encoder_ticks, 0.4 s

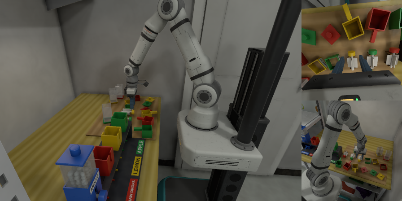R joints 25 26 124 0 31 -26, 445 -180 95, 0 0 -100, -1 100 0, 46. Torso joints 504. Base. Camera 275 688 549, 6 -90 -43, -100 -8 2
2333,2341,3459,2051,2396,1757,46,504,0,0,2048

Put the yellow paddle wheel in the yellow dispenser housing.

2335,2403,3465,2052,2328,1757,46,504,0,0,2048
